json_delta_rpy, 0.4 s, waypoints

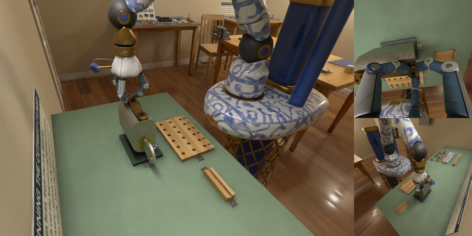R 485 -98 171, 0 0 -100, -62 -78 0, 19, tips 0 -17 131, 16 4 132, -12 13 131. Base. Camera 650 477 514, -43 -69 -58, -87 49 7

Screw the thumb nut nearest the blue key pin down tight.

{"arm": {"position": {"x": -0.4, "y": -0.8, "z": -0.1}, "rotation": {"roll": 0.0, "pitch": 0.0, "yaw": 3.2}, "grip": 0.02, "thumb": {"thumb_x": 0.0, "thumb_y": 9.2, "thumb_z": -5.7}, "index": {"index_x": -20.6, "index_y": 1.1, "index_z": -11.1}, "middle": {"middle_x": 9.3, "middle_y": -19.5, "middle_z": -12.0}}, "base": {"forward": 0.1, "left": 0.0, "turn_left": 0.0}}
